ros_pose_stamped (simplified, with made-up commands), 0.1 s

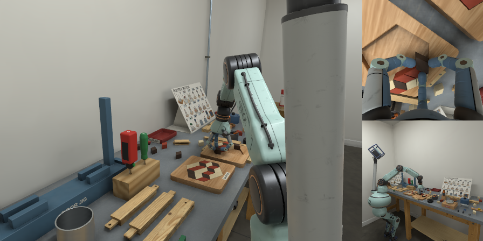R 288 -534 35, 8 3 -100, 100 1 8, 29, tips 0 -24 132, 20 10 133, -19 10 132. Base. Camera -36 468 487, 44 -85 -29, -88 -47 2
pose: {position: {x: 0.2879, y: -0.5335, z: 0.0351}, orientation: {x: 0.704, y: 0.709, z: 0.039, w: 0.017}}
gripper: {position: 0.0285}
thumb: {thumb_x: 0.0000, thumb_y: -0.0240, thumb_z: 0.1324}
index: {index_x: 0.0195, index_y: 0.0099, index_z: 0.1328}
middle: {middle_x: -0.0185, middle_y: 0.0098, middle_z: 0.1321}
base: {forward: 0.0000, left: 0.0000, turn_left: 0.000}

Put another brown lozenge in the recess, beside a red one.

pose: {position: {x: 0.2879, y: -0.5335, z: 0.0343}, orientation: {x: 0.704, y: 0.709, z: 0.040, w: 0.017}}
gripper: {position: 0.0386}
thumb: {thumb_x: 0.0000, thumb_y: -0.0300, thumb_z: 0.1324}
index: {index_x: 0.0245, index_y: 0.0129, index_z: 0.1328}
middle: {middle_x: -0.0235, middle_y: 0.0128, middle_z: 0.1321}
base: {forward: -0.0001, left: -0.0001, turn_left: 0.000}
